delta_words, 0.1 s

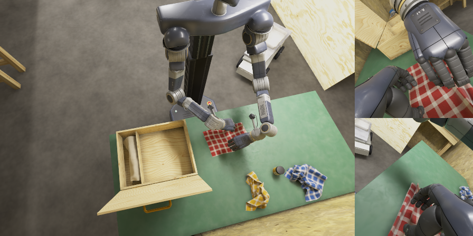R 296 1148 422, 3 100 3, 97 -4 26, 46, tips 14 17 125, 21 77 126, 4 78 126, -12 77 122, -28 80 109. L 350 1148 323, -7 99 9, 94 3 35, 45, tips 14 -17 124, 21 -77 125, 4 -77 125, -13 -78 122, -28 -79 109. Base. Camera 2060, 0 92 39, 100 0 0

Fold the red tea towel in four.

R right 6 down 26 near 1 ccw 2 open 1t500500500i500500500m500500500r500500500l500500500 L left 6 down 27 near 2 cw 2 open 1t500500500i500500500m500500500r500500500l500500500
